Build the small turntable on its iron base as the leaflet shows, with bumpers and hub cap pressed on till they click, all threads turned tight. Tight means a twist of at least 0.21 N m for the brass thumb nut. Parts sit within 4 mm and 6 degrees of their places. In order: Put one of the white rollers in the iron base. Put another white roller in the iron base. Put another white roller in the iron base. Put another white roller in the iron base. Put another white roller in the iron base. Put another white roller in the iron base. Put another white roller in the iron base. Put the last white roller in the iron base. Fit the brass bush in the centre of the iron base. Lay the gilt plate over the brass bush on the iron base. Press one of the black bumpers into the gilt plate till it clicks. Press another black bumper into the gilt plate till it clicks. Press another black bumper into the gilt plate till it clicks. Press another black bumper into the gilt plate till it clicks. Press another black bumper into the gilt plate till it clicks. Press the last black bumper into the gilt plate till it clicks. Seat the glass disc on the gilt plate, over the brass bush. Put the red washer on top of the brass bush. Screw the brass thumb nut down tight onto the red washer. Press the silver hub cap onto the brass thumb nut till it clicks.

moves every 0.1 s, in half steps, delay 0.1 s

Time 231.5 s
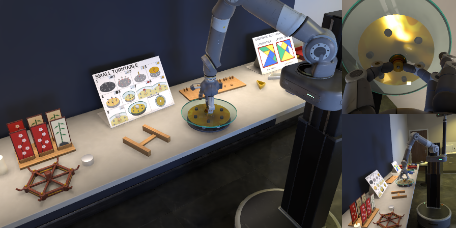C531 R544718628500600506502494600022t500475658i530606670m500520659r470606671e563560585

R502500498500608500500i500493504
R502500498500608500500r500496502
R501500496500610500500i500498501r500495502
R501500496500610500500
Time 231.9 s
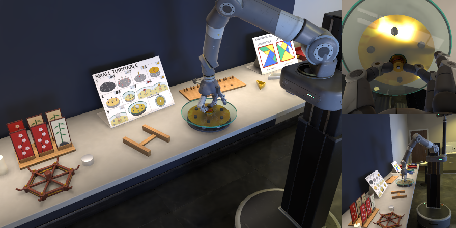C531 R544718627504600504576495565022t500475658i530598675m500520659r470600674e555567571

R501500496500608500500
R501500496500608500500i500499500r500497501
R499500496500610500500
R499500496500610500500e489530478
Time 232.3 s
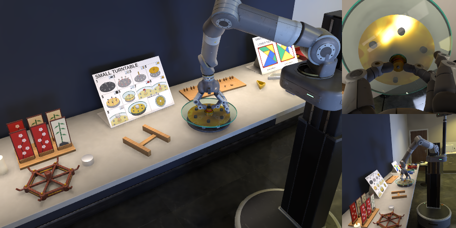C531 R544718627505600499599495485022t500475658i530597676m500520659r470596676e551576562

R499500494500608500500i500498500
R497500496498608500500
R497502496498610500500
R497500496500610500500
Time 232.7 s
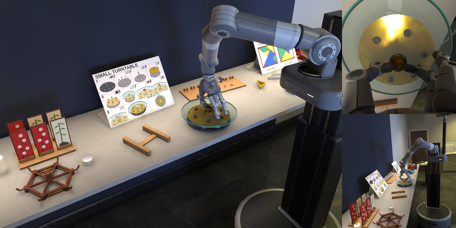C531 R544718627503600495554494416022t500475658i530594676m500520659r470594676e548583557

R497500496500602500500
R497500496500562500500
R497500496500520500500
hold
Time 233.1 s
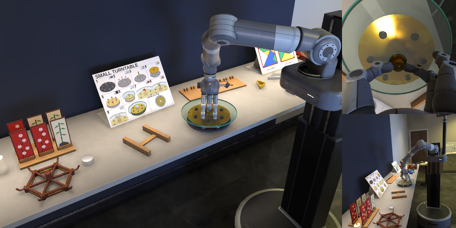C531 R544718627499600495488494401021t500475658i530594676m500520659r470594676e547588552

hold
R500500500500500500500
hold
hold
